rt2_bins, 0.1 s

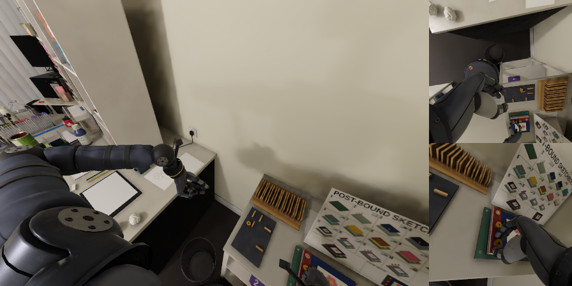R 356 -216 63, -1 0 -100, 90 -44 0, 22, tips 15 28 124, 24 64 125, 6 65 125, -10 42 57, -22 41 51. L 388 235 305, 33 -81 -49, 18 -45 87, 17, tips 15 -31 125, 24 -62 126, 6 -63 125, -10 -40 66, -21 -39 60. Base. Camera 124 41 809, 67 37 -64, 48 -88 0

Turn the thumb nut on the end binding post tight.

0 128 128 128 128 128 170 193 128 128 128 128 129 128 128 128 128 128 128 128 128 127 129 128 128 128 128 128 128 211 128 128 128 128 128 128 128 128 128 128 128 128 128 128 128 128 128 128
